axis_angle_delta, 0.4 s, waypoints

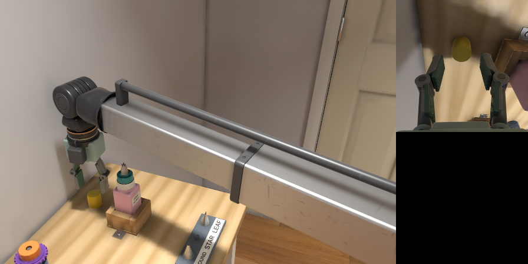R 1024 -189 886, 0 0 -100, -98 -18 0, 50. Base. Camera 533 348 1449, 33 -79 -52, -92 -39 1

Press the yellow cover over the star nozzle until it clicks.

position: 0.0 -0.1 -1.6; rotation: -0.12 -0.77 -0.63 0.1
base: 0.0 0.0 0.0
